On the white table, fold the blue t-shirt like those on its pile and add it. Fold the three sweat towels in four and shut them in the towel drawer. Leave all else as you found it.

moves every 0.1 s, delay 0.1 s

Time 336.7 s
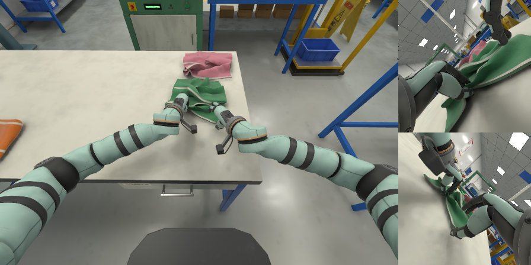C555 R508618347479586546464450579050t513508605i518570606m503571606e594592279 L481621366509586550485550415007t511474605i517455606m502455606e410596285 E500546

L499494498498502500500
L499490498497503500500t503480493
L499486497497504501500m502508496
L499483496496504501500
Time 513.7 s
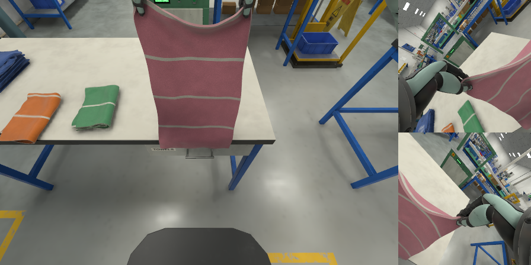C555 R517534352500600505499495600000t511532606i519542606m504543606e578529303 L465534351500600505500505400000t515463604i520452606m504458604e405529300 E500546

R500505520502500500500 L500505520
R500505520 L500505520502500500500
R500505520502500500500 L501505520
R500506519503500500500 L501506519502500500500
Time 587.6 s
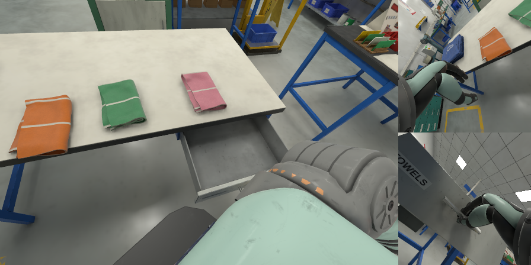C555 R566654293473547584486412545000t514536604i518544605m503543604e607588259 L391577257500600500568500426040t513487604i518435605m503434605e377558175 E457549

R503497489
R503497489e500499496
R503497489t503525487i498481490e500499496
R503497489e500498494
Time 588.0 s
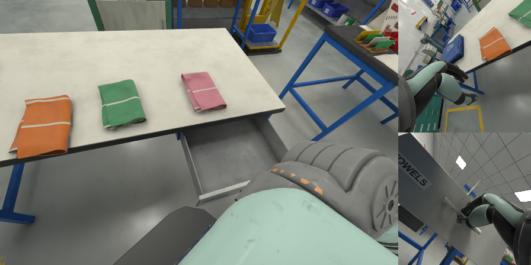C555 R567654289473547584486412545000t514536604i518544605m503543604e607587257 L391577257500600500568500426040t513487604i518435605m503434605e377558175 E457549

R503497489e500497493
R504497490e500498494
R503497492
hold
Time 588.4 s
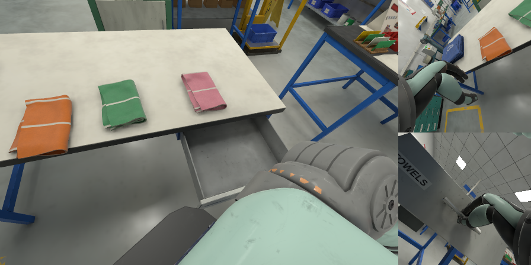C555 R568654286473547584486412545000t513536604i517544605m503543604e607587255 L391577257500600500568500426040t513487604i518435605m503434605e377558175 E457549

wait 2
Rt502513495i500490496m501498499
Rt500499500i500499500m500500501
Ri500501500m500501500
Rt500499500i499501500m499502500
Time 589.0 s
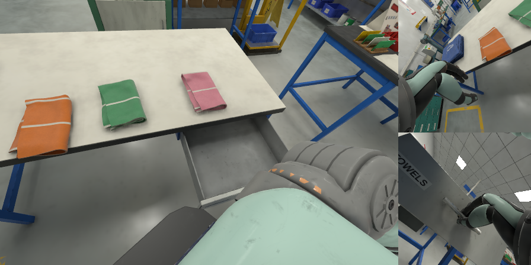C555 R568654286473547584486412545000t513533605i517546606m503544605e607587254 L391577257500600500568500426040t513487604i518435605m503434605e377558176 E457549

Rt500499499i500501499m500502499
Rt500499499i500502499m500503499
Rt500492499i500509499m500509499
Rt500484499i500516499m500513499
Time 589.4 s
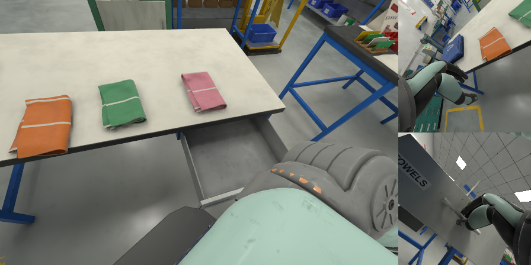C555 R568654286473547584486412545005t512531604i517549605m503549604e607587254 L391577257500600500568500426040t513487604i518435605m503434605e377558176 E457549

Rt500481500i501518500m501518500
Rt500487501i501511501m501512501
hold
hold
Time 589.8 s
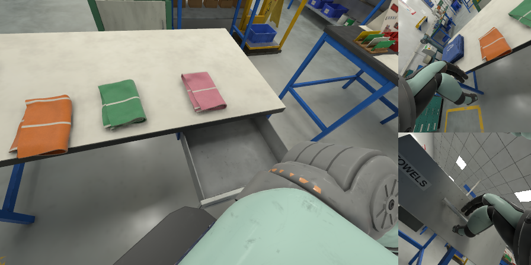C555 R568654285473547584486412545038t512514604i518565605m503564605e607587254 L391577257500600500568500426040t513487604i518435605m503434605e377558176 E457549

hold
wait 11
R503496493
R505493486
R506488484500498500500
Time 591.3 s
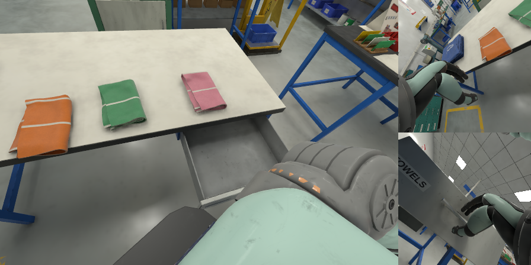C555 R569653283473547584486412545039t512513605i518565605m503565605e607586253 L391577257500600500568500426040t513487604i518435605m503434605e377558176 E457549

R508483485500496499500
R513476492498491499500
R520470499497487499500
R527466504497486498500
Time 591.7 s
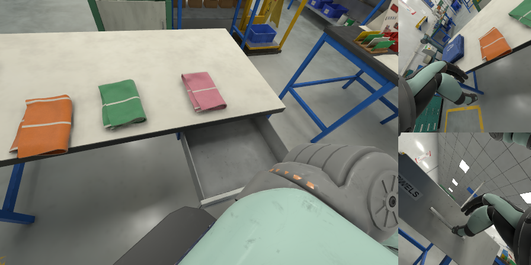C555 R573644279466550580480413545039t512513605i518565605m503565605e611578253 L391577257500600500568500426040t513487604i518435605m503434605e377558176 E457549

R531465507497485498500e516458531
R530467508497485499500e511463531
R527472509498486499500
R521478510498486498500
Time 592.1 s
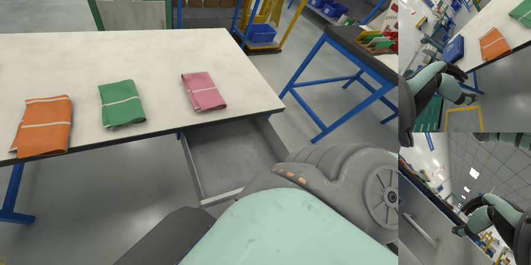C555 R586630281451555567467417544039t512513605i518565605m503565605e618560265 L391577257500600500568500426040t513487604i518435605m503434605e377558176 E457549

R515483513499486496500
R510486520499486496500
R507488527499487496500
R505488534499487496500
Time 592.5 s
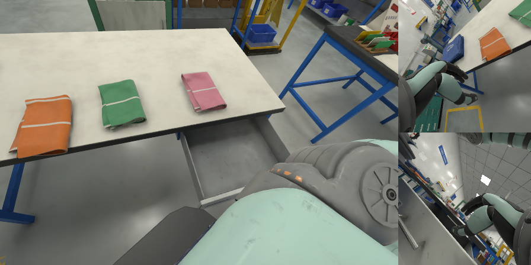C555 R591623288441560553453420538039t512513605i518565605m503565605e618550278 L391577257500600500568500426040t513487604i518435605m503434605e377558176 E457549

R502489539499486496500e487487547
R499490543499487496500e483490549
R498490546499487496500e481488543
R496491547499487496500
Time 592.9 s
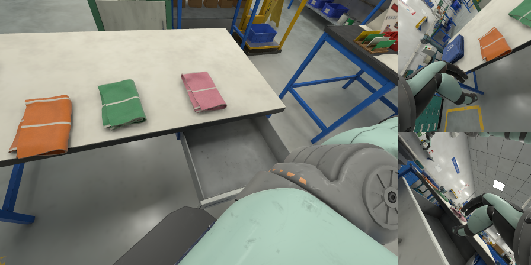C555 R592619306435565539441424528039t512513605i518565605m503565605e613543297 L391577257500600500568500426040t513487604i518435605m503434605e377558176 E457549

R494492547499487495500
R493491546499487495500
R492492545499487496500
R490493543499487496500
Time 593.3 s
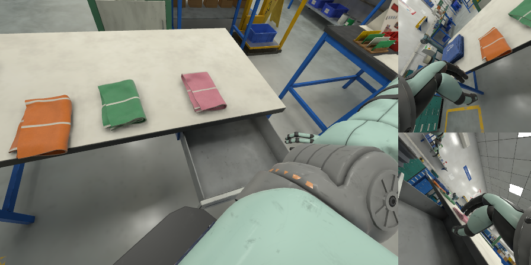C555 R589616327433571523431430516039t512513605i518565605m503565605e604538312 L391577257500600500568500426040t513487604i518435605m503434605e377558175 E457549

R489492539499488495500
R488492535500491495500
R485493532501494495500
R481493531501495495500
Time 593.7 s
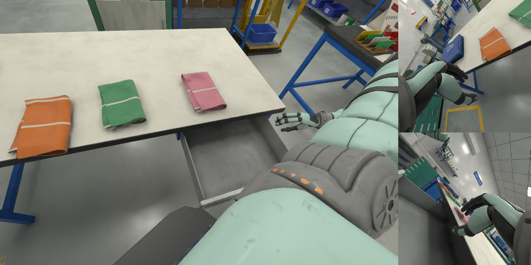C555 R584614344436576511424435505039t512513605i518565605m503565605e598536318 L391577257500600500568500426040t513487604i518435605m503434605e377558175 E457549

R479493530501496495500
R477492529502496495500
R475493528502495494500
R472493527502495494500
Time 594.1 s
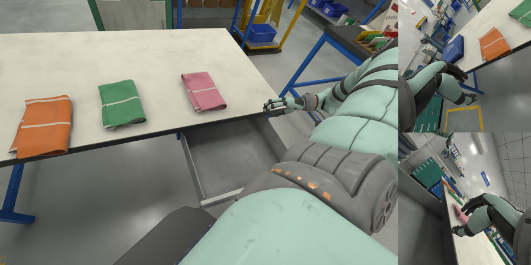C555 R574612357441581507419441498039t512513605i518565605m503565605e594533322 L391577257500600500568500426040t513487604i518435605m503434605e377558175 E457549

R471493527502495495500
R471494526501495495500
R471495525501495495500
R471495525502495495500
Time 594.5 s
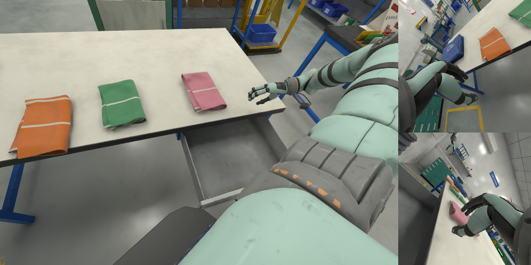C555 R561610370448585503415448490039t512513605i518565605m503565605e592533324 L391577257500600500568500426040t513487604i518435605m503434605e378558175 E457549

R472496525502496495500
R473498524502496495500
R473500523502496495500
R472505523502497496500
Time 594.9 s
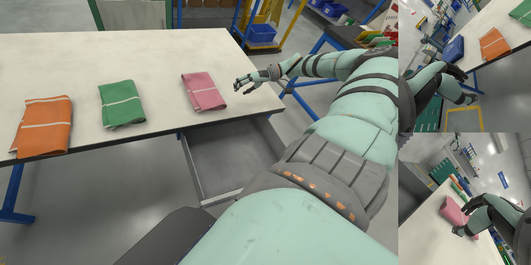C555 R549610381454589502412455482039t512513605i518565605m503565605e592542326 L391577257500600500568500426040t513487604i518435605m503434605e377558175 E457549

R472509522502497497500
R474511519502497497500
R477511515502498497500
R482508511502499497500
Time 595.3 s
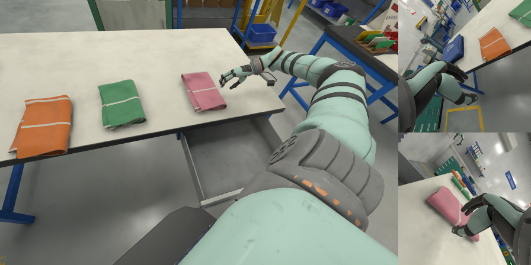C555 R537615391459591501411460476039t512513605i518565605m503565605e586555332 L391577257500600500568500426040t513487604i518435605m503434605e378558175 E457549

R487505507501499498500
R493502503
hold
R500498499501500500500
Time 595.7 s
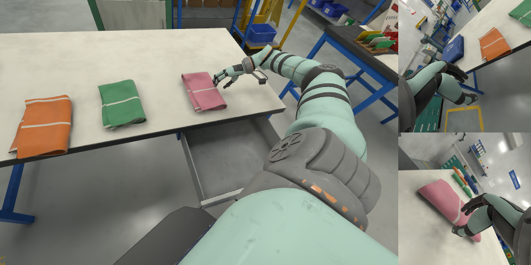C555 R532618394461592501411463475039t512513605i518565605m503565605e580560335 L391577257500600500568500426040t513487604i518435605m503434605e378558175 E457549

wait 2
R499499498
R498500498500499499500
R497501498
R496502498501499499500
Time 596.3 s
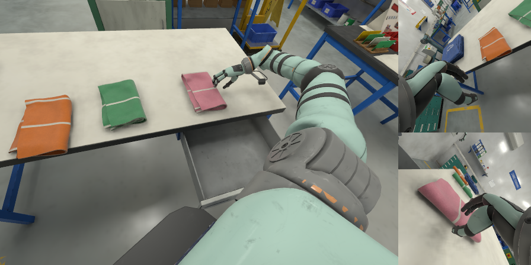C555 R532618394462592502411463474039t512513605i518565605m503565605e579561335 L391577257500600500568500426040t513487604i518435605m503434605e378558175 E457549

R495504497501498498500
R494504497501498498500
R495504497
R496503497
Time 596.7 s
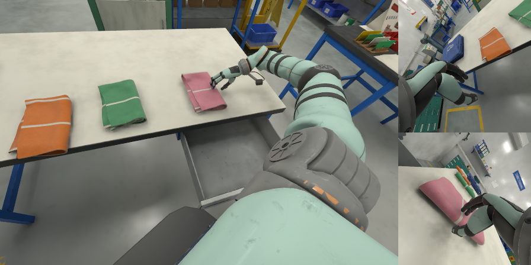C555 R529620394464593502410466472039t512513605i518565605m503565605e578562336 L391577257500600500568500426040t513487604i518435605m503434605e378558175 E457549

R497502498
R498501498
hold
hold
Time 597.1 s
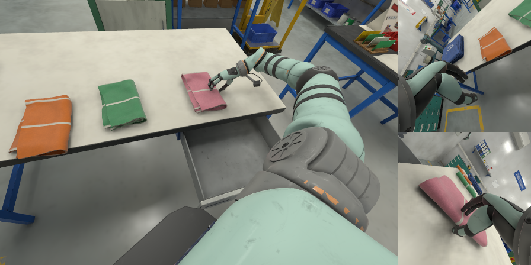C555 R528622393464593502410466471039t512514605i518565605m503565605e578562336 L391577257500600500568500426040t513487604i518435605m503434605e378558175 E457549

hold
R499499499499500502500t501506500i500495500m500495500
R498500499499500504500
R498500498498500505500t501506500i500495500
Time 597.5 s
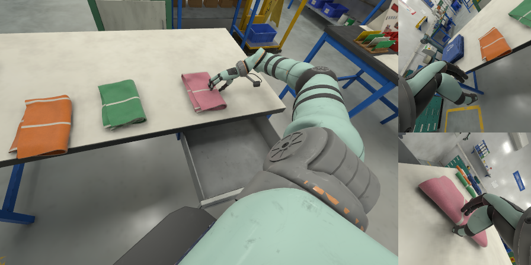C555 R528622393462593501411464472035t512516605i518563605m504563605e577563336 L391577257500600500568500426040t513487604i518435605m503434605e378558175 E457549

R498499498498500506500t500505500i500494500m500495500
R498499498498500508500t500505500i500494500
R498500497497500509500t500505500i500494500m500495500
R498500497497500508500t500505500i500494500m500495500
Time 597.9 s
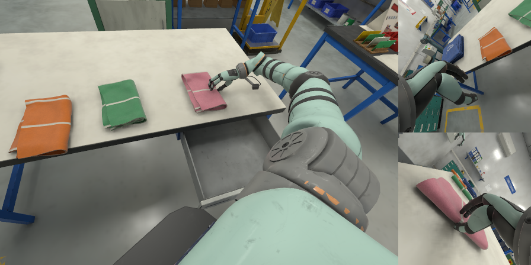C555 R527622393453588498415454473023t513522605i518557606m504558605e576567336 L391577257500600500568500426040t513487604i518435605m503434605e378558175 E457549

R498500498498500508500t500505500i500494500m500495500
R498500498498500508500t500505500i500493500m500495500
R498500498498500507500t500505500i500493499m500495500
R498500498498500505500t500506499i500492499m500495500
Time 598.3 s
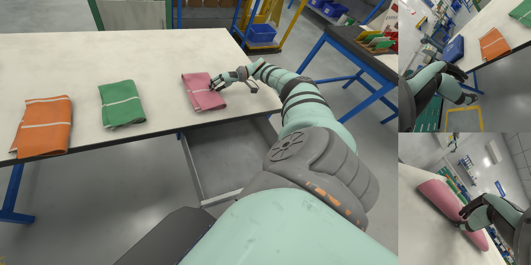C555 R525623392442581495422443475013t512527605i518552606m504552605e572571337 L391577257500600500568500426040t513487604i518435605m503434605e378558175 E457549

R498499498499500504500t501507499i500491499m500495500
Rt501507499m500494499
R499498498t501502499i499497498m500494499
R499498498i499498498m500493499
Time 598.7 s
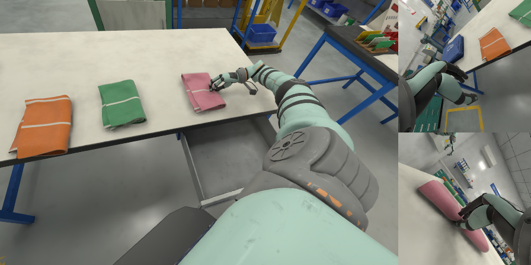C555 R525622392438578494425439476007t512528605i519548607m503548606e569574337 L391577257500600500568500426040t513487604i518435605m503434605e378558175 E457549

Rt501502499
R500498499m500493499
Rm500498498
Rt501511497i500494498m500496497
Rt502518494i499489496m501493496
Rt503522492i499486495m501491496
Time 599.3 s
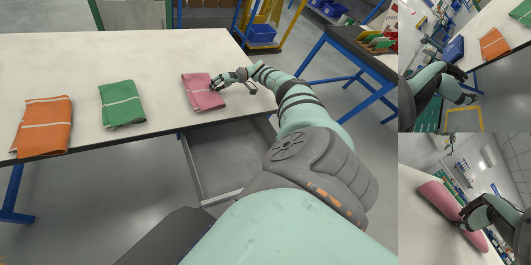C555 R525622392438578494425439476006t512528605i518547605m503546606e570574337 L391577257500600500568500426040t513487604i518435605m503434605e378558175 E457549

hold
hold
R499495498
R498490497499499500500t503521492
R498485496
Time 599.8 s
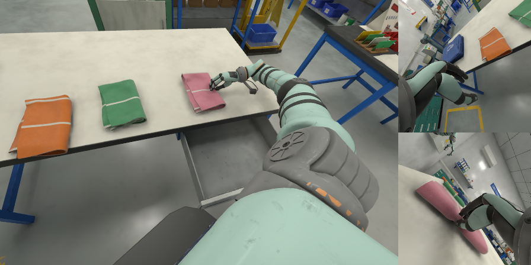C555 R524621392438578493425439476004t512529605i518545605m503545606e570573337 L391577257500600500568500426040t513487604i518435605m503434605e378558175 E457549

R497482496
R497478495499500500500
R497476495499499500500
R497474494499498500500
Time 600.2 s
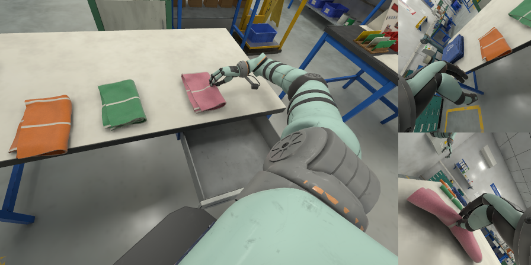C555 R523613391439579492425439476004t512529605i518546605m503545606e575568336 L391577257500600500568500426040t513487604i518435605m503434605e378558175 E457549

R498474493
R498475493498499500500
R499475492498498500500
R500477491498498500500
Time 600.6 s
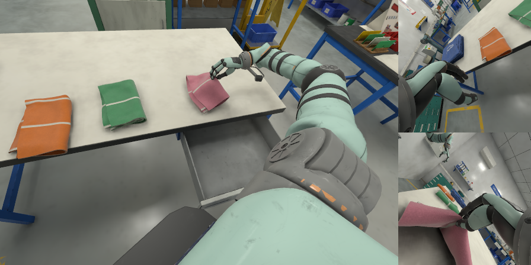C555 R522603388439579489425439476004t512529605i518545605m503545606e580561335 L391577257500600500568500426040t513487604i518435605m503434605e378558175 E457549

R501479491498499500500
R504481488498499499500
R506483485498498499500
R507486484498498500500m500490496
